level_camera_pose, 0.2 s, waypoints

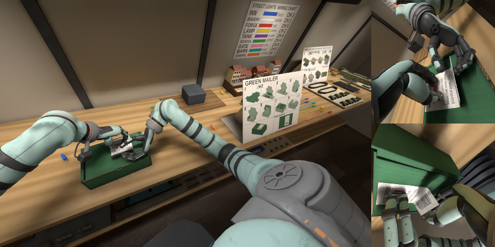R -181 405 257, -93 7 -35, 29 74 -61, 14, tips 13 26 104, 18 53 105, 3 53 105. L -215 429 296, 4 100 7, -61 8 -79, 19, tips 10 -26 103, 17 -57 105, 4 -57 105. Base. Head -35 39. Camera 1364, 6 71 70, 100 -8 0
R455601314407507465529574439014t500500500i500500500m500500500 L446607324504600507439508421019t500500500i500500500m500500500 B500500500 E500500

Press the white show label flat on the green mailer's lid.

R455601314407508465529574439013t500501500i500499500 L448609321504600506439508421030t509512503i500501500m500501500
